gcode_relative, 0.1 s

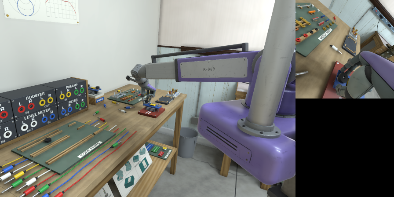R 731 131 67, -1 0 -100, 54 -84 -1, 32, tips 15 24 122, 23 72 123, 6 71 123, -8 30 73, -17 30 64. Base. Camera -312 568 466, 87 -37 -32, -38 -92 5

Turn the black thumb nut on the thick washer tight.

G91 G1 X0.0 Y0.0 Z0.0 A0.0 B-0.2 C11.5 S30.3
M100 (ring) -0.2 0.7 1.2
